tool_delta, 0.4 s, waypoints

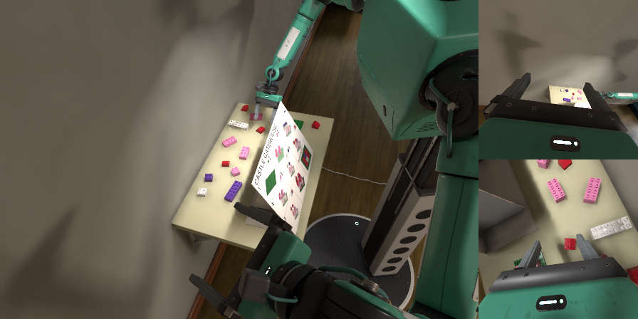R 31 979 1098, -27 84 -47, -84 4 54, 74. L -62 429 214, -70 34 63, 55 -30 78, 110. Base. Camera 1065, -6 75 66, 100 8 0

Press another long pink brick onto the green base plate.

R597604587465525536500 L500499500500500500500 B500500500
